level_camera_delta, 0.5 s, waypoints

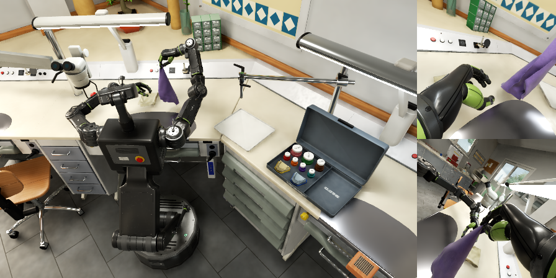R -335 890 1509, -51 86 -4, -86 -51 -6, 0, tips 17 55 118, 25 57 126, 5 44 119, -10 43 56, -22 42 51. L -474 1095 1530, 81 53 -25, -30 -1 -96, 29, tips 15 -25 124, 24 -69 125, 6 -69 125, -10 -40 66, -21 -39 60. Base. Camera 1235, -4 71 70, 100 6 0

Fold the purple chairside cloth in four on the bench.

R500500500500500500500t503517489i496484492m500495497r500500500l501499501 L516498506500529499499t499500500i500501500m500499499r500500500l500501499 B500500500
